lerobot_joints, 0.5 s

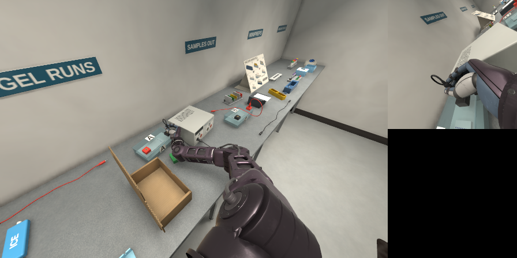R joints 27 52 -49 77 134 53 24, 601 -433 119, 100 6 -3, 6 -100 1, 8, tips 12 27 105, 19 48 105, 6 48 105, -8 36 47, -18 35 42. Torso joints 733. Base. Head -50 40. Camera 105 -68 614, 49 -58 -65, -77 -64 0
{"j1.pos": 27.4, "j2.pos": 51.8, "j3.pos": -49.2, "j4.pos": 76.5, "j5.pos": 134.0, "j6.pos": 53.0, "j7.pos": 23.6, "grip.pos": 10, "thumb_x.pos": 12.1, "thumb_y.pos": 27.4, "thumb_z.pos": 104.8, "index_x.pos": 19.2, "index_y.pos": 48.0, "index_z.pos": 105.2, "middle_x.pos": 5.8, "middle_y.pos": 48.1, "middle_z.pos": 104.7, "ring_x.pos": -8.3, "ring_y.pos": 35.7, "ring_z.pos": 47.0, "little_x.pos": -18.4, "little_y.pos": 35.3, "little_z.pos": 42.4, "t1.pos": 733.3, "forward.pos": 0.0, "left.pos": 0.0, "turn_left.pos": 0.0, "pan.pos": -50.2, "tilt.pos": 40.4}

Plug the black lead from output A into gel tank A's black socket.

{"j1.pos": 27.2, "j2.pos": 52.0, "j3.pos": -49.1, "j4.pos": 76.7, "j5.pos": 134.1, "j6.pos": 53.0, "j7.pos": 23.6, "grip.pos": 0, "thumb_x.pos": 13.7, "thumb_y.pos": 41.2, "thumb_z.pos": 100.7, "index_x.pos": 18.2, "index_y.pos": 40.6, "index_z.pos": 102.3, "middle_x.pos": 5.3, "middle_y.pos": 43.0, "middle_z.pos": 102.5, "ring_x.pos": -8.4, "ring_y.pos": 35.8, "ring_z.pos": 47.0, "little_x.pos": -18.1, "little_y.pos": 35.3, "little_z.pos": 42.3, "t1.pos": 733.3, "forward.pos": 0.0, "left.pos": 0.0, "turn_left.pos": 0.0, "pan.pos": -50.2, "tilt.pos": 40.4}
